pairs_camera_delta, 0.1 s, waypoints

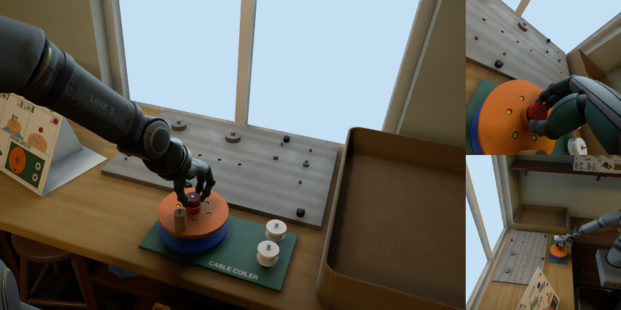R -78 84 777, -6 82 56, 71 -36 60, 21, tips 12 22 104, 21 57 105, 5 56 105. Base. Camera 613, 4 -82 -56

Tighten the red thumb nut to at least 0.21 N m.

position x=+0 y=+0 z=+0 rotation rx=-0.9 ry=+10.5 rz=+6.7 grip=-15 thumb thumb_x=+3 thumb_y=+15 thumb_z=-4 index index_x=-1 index_y=-9 index_z=-2 middle middle_x=+0 middle_y=-8 middle_z=-3 | base forward=+0 left=+0 turn_left=+0.0
